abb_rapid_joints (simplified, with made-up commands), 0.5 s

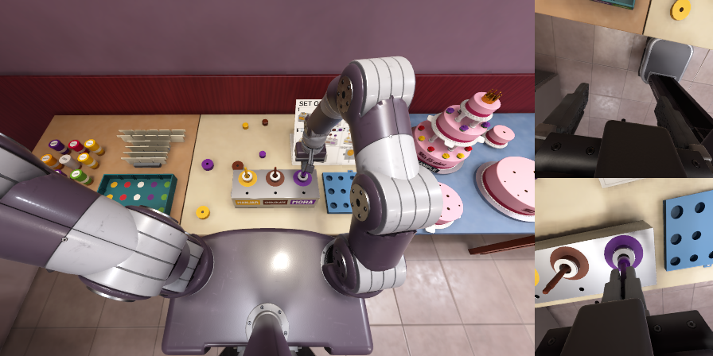R joints -8 25 31 101 -1 25 8, 416 -141 199, -1 -1 -100, 1 -100 1, 9. L joints 71 -11 30 126 0 35 -71, 140 415 317, 0 0 -100, 1 -100 0, 94. Torso joints 845. Base. Head 0 62. Camera 6 1 881, 47 0 -88, 0 -100 0
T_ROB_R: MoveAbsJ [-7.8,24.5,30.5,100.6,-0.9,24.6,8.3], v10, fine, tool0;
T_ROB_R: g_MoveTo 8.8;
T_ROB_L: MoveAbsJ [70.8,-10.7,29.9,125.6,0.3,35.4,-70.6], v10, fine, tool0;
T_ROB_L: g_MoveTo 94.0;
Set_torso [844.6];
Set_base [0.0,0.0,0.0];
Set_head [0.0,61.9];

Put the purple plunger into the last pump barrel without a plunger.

T_ROB_R: MoveAbsJ [-7.9,26.4,31.3,99.7,-0.9,22.9,8.4], v30, fine, tool0;
T_ROB_R: g_MoveTo 6.1;
